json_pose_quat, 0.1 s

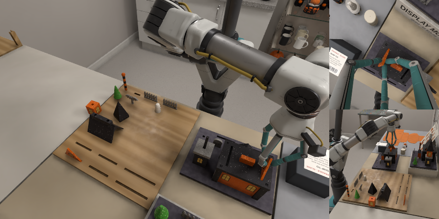R 489 259 155, 3 7 -100, 4 -100 -6, 9, tips 0 -14 198, 8 6 197, -7 6 197. Base. Camera 857 118 651, -61 -30 -74, -46 89 1
{"arm": {"position": [0.489, 0.259, 0.155], "rotation": [0.032, -0.999, -0.019, -0.016], "gripper": 0.009, "thumb": [0.000, -0.014, 0.198], "index": [0.008, 0.006, 0.197], "middle": [-0.007, 0.006, 0.197]}, "base": [0.000, 0.000, 0.000]}

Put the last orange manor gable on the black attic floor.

{"arm": {"position": [0.489, 0.259, 0.156], "gripper": 0.017, "thumb": [0.000, -0.015, 0.199], "index": [0.013, 0.008, 0.199], "middle": [-0.013, 0.008, 0.199]}}
